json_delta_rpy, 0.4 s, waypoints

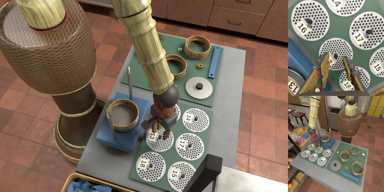R 450 -472 74, 0 0 -100, 52 -85 0, 36. Base. Camera 329 -854 959, 7 54 -84, 99 -14 0

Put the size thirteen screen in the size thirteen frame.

{"arm": {"position": {"x": -1.9, "y": -0.4, "z": -19.0}, "rotation": {"roll": -0.1, "pitch": -0.1, "yaw": 0.0}}, "base": {"forward": 0.2, "left": 0.0, "turn_left": 0.0}}
